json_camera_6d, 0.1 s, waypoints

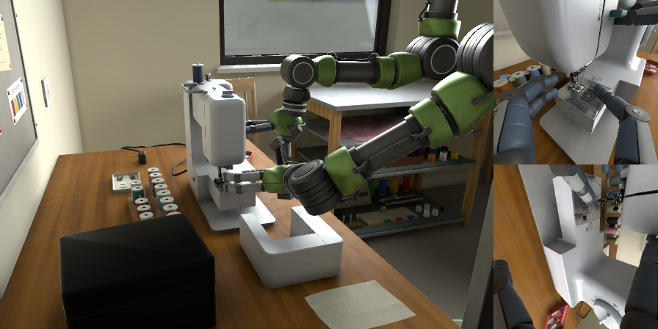R 19 -13 1000, -67 74 4, -68 -59 -44, 126, tips 0 -103 127, 12 101 131, -12 102 129. L -19 29 893, -80 1 59, 59 -17 79, 53, tips 0 35 146, 12 -34 147, -12 -34 147. Base. Camera 433, 0 -94 -34
{"right": {"position": [0.019, -0.013, 1.000], "rotation": [0.295, 0.324, -0.899, -0.677, -0.593, -0.436], "gripper": 0.126, "thumb": [0.000, -0.103, 0.127], "index": [0.012, 0.101, 0.131], "middle": [-0.012, 0.102, 0.129]}, "left": {"position": [-0.019, 0.029, 0.893], "rotation": [-0.107, -0.985, -0.133, 0.585, -0.170, 0.793], "gripper": 0.053, "thumb": [0.000, 0.035, 0.146], "index": [0.012, -0.034, 0.147], "middle": [-0.012, -0.034, 0.147]}, "base": [0.000, 0.000, 0.000]}

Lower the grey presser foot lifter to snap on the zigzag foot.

{"right": {"position": [0.019, -0.013, 1.000], "rotation": [0.295, 0.323, -0.899, -0.680, -0.590, -0.435], "gripper": 0.126, "thumb": [0.000, -0.103, 0.127], "index": [0.012, 0.103, 0.129], "middle": [-0.012, 0.102, 0.129]}, "left": {"position": [-0.019, 0.030, 0.893], "rotation": [-0.111, -0.984, -0.137, 0.583, -0.176, 0.793], "gripper": 0.053, "thumb": [0.000, 0.036, 0.146], "index": [0.012, -0.035, 0.147], "middle": [-0.012, -0.035, 0.147]}, "base": [0.000, 0.001, 0.000]}
